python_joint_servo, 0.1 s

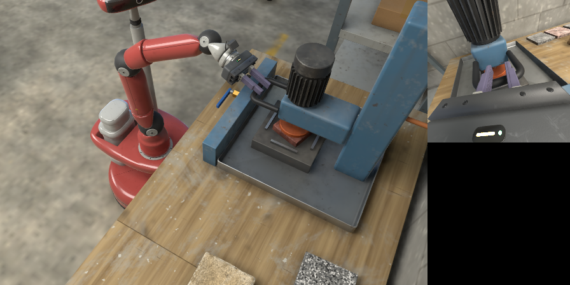R joints -41 -10 -25 78 136 -43 36, 555 -4 1046, 95 -20 -22, -20 -98 3, 27. Torso joints 119. Camera 821 -764 1849, -29 51 -81, 87 50 1
arm.servo_j([-0.711, -0.179, -0.435, 1.356, 2.375, -0.755, 0.623])
arm.gripper.move(0.027)
torso.move(0.119)

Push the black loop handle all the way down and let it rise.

arm.servo_j([-0.714, -0.177, -0.437, 1.368, 2.378, -0.768, 0.600])
torso.move(0.118)
